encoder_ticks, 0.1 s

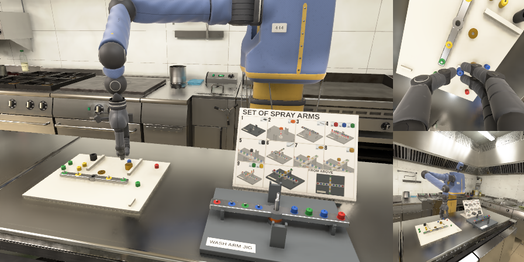R joints 94 70 -115 94 -69 -1 -87, 673 -642 111, 0 -1 -100, -94 -34 0, 7, tips 0 -15 177, 15 14 178, -15 15 178. Torso joints 899. Base. Camera 1563 -193 565, -92 -17 -36, -18 98 0
3117,2848,736,3113,1267,2039,1058,7,0,-15,177,15,14,178,-15,15,178,899,0,0,2048

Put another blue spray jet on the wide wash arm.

3105,2810,760,3132,1257,2036,1143,0,0,-14,176,15,13,178,-15,14,177,899,0,0,2048
